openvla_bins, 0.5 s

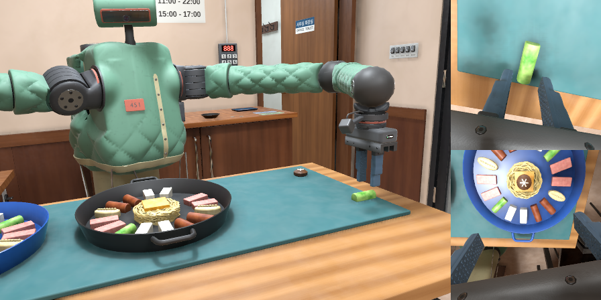R -520 -86 603, 5 98 22, -81 16 -56, 110. L 328 66 815, 4 98 22, -36 -19 92, 33. Base. Camera 313, -5 -98 -22

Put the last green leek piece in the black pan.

128 128 128 128 128 128 255 129 143 132 128 128 128 66 128 128 128
